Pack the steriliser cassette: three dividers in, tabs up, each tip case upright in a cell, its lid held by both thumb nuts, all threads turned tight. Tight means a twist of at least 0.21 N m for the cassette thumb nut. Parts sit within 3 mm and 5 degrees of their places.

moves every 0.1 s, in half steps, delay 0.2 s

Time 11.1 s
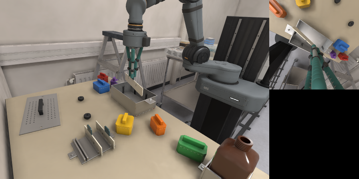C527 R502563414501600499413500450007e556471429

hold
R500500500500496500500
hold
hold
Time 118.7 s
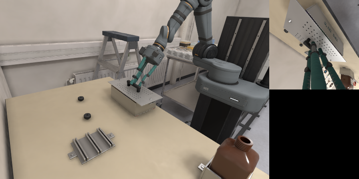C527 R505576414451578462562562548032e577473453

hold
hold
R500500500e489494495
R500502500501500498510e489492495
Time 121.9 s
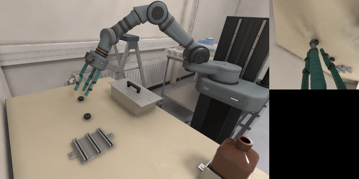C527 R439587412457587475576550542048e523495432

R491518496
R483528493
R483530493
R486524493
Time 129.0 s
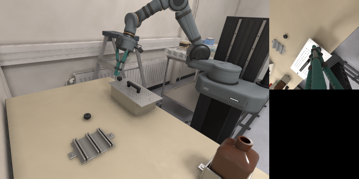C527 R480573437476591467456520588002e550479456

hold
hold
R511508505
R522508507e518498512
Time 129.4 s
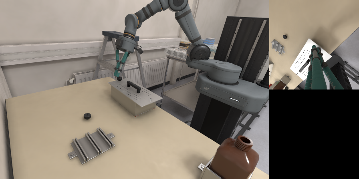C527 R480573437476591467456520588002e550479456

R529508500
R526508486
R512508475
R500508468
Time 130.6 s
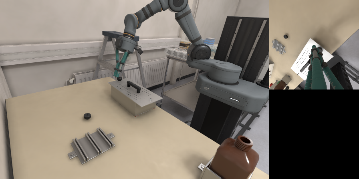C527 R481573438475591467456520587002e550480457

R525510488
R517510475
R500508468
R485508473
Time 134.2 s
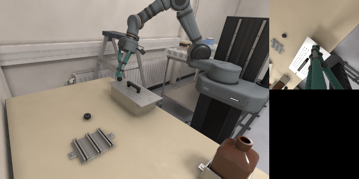C527 R484574438475591467456519588002e553478457

R486508474
R473508482
R472508503
R476508518
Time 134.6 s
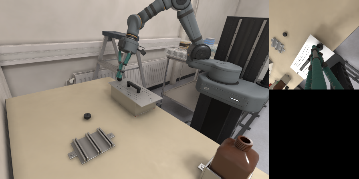C527 R482574433477592467456520588002e551478454

R489508527
R504508529
R519508522
R527508511
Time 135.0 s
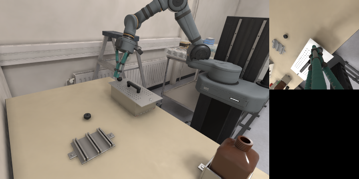C527 R481574437475591467456520588002e550480456

R522498503
R512488501
R502488501
hold
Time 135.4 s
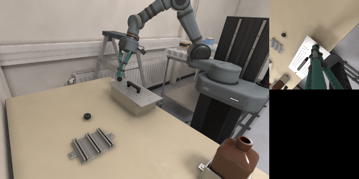C527 R484573438476591467456520588002e553478457

hold
R499502497509500494537
R499504497519500486500
R497504498523500484500
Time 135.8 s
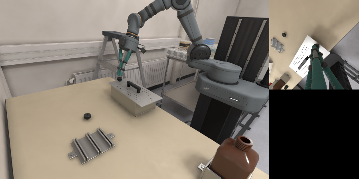C527 R484573438477592469457519588003e553478456

R497506501523500484500
R499504502524500482500
R500504500524500482500
R498504499523500484500
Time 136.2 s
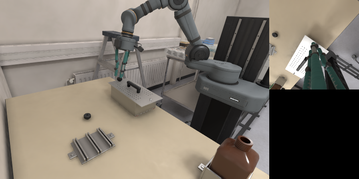C527 R484573438490598485458509590035e546479448

R498506499522502486500
R500512500514502490500
R501518498
R501520503
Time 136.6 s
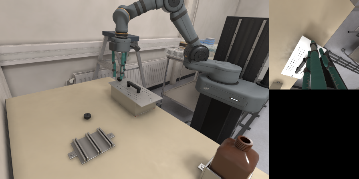C527 R484576438500600500459500591039e539482441

R500518500500498500461
hold
hold
R500500500
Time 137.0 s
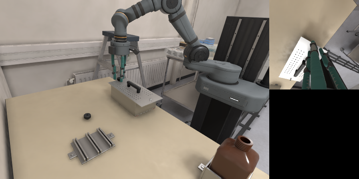C527 R484579438501600500459500591034e538483441

hold
hold
R499500502499508502500e503504507
R499500502499550502500e501502506
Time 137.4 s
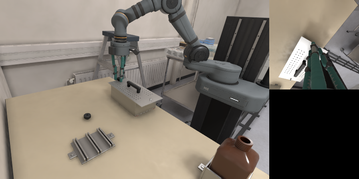C527 R484579438501600500459500591029e538483441

R499500502499594502500
R499500502500614500500
R499500502500616500500
R499500502500616500500
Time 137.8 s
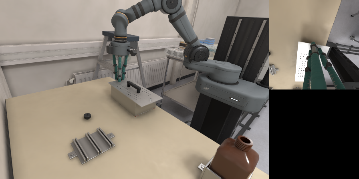C527 R484579438501600500526500597029e538483441

R499500502500616500500
R497500501502616501500
R497500501502618501500e501500498
R497500501500616500500
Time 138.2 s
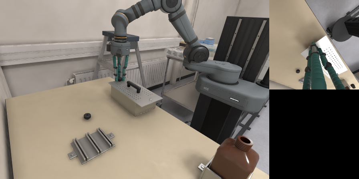C527 R484579438501600500586500551029e537482439

R499500502499616502500
R497500501502616501500
R497500501500618500500
R497500501500616500500
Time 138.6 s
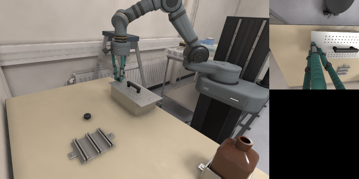C527 R484579438500600500590499456029e537482438

R497500501502616501500
R497500501502616501500
R497500501500610500500
R497500501500568500500
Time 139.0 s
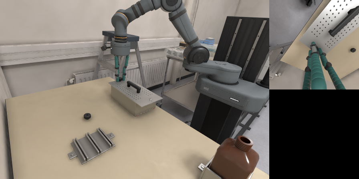C527 R484579438500600500524500403029e537481436

R497500501500524500500
R500500500500496500500
hold
hold
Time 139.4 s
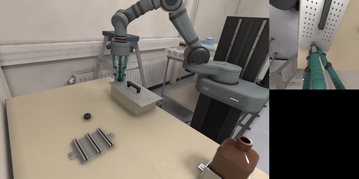C527 R484579438500600500506500400029e537481435

hold
hold
R500500500500500500510
hold
hold
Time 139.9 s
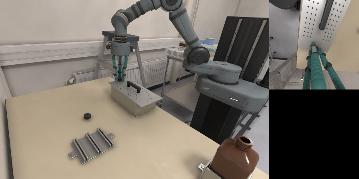C527 R484579438500600500507500400030e537481435

hold
R500500500500494500500
R500500500500460500500
R497500501500418500500
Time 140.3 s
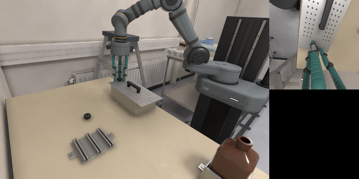C527 R484579438500600500509500400039e537481435

R497500501500398500500
R500500500500394500500
R501500498500394500500
R500500500500398500461
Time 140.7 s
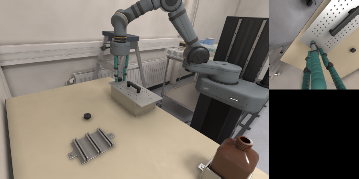C527 R483579438500600500570500429039e537481436

R500500500500436500500
R500500500500476500500
hold
hold
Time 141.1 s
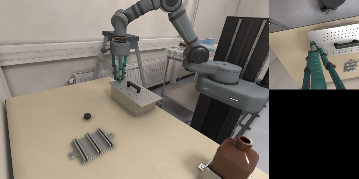C527 R484579438500600500596500471030e537481437

hold
hold
hold
hold
hold
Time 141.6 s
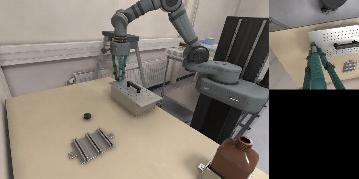C527 R484579438501600500596500471028e537481437

hold
R500500500499514502500
R500500500499530502500
R498500499500538500500
R498500499500540500500
R498500499500538500500
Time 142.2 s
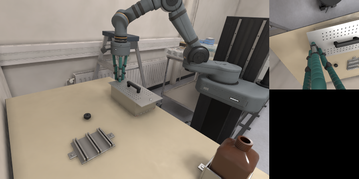C527 R484579438500600500589500455028e537481437

R498500499500538500500
R498500499500526500500
R497500501500512500500
hold
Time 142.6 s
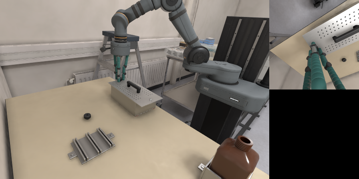C527 R484579438500600500577500436028e537481436

hold
R497500501500504500514
hold
hold
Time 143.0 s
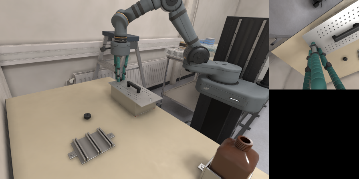C527 R484579438500600500576500435029e537481436

R500500500
hold
hold
R499488497499496502500e507498507
R499464494498490503500
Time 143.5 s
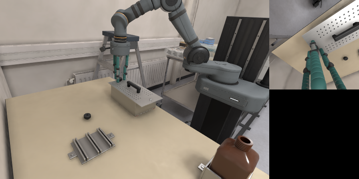C527 R483579438500600500575500434042e537481436

R491452474494474508506
R474464434489446517500
R459488400489426524500
R453508384491424528500
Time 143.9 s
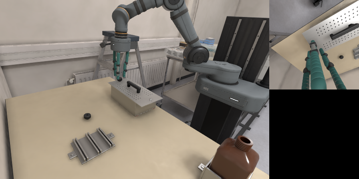C527 R481571431494600495588503453047e541479435

R452520378493426529500
R452528378494430530500
R450534380497432534500
R450538384498436535500
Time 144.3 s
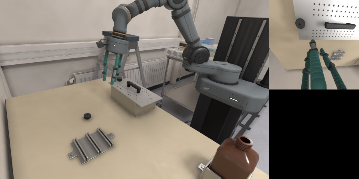C527 R472573409481597483598519500048e539480428

R453542394501440534500
R458542412502448533500
R469536436503458528500e481538489
R480528462501472520500
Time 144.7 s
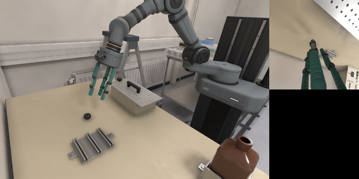C527 R462582385469591472581541543048e533487420

R486518481500484514500
R494510491500492507500
hold
R499500502
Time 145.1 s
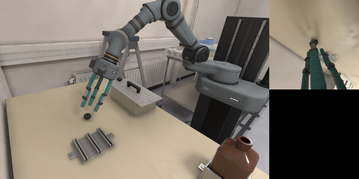C527 R458587377463587467565550558048e531491420

hold
hold
hold
R492514494
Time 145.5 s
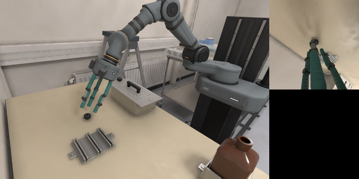C527 R458587377463587466565550558048e531492420

R484528492
R482532491
R486526493
R492522494
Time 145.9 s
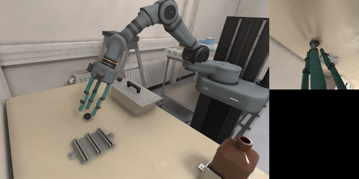C527 R455593375463587466565550558048e528495418

R493518493
R496512495
hold
hold
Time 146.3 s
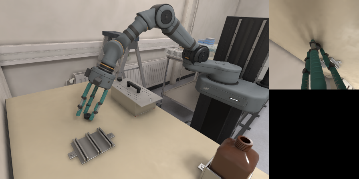C527 R453596374463587466565550558048e526499417

R500500500500500500484
hold
hold
hold
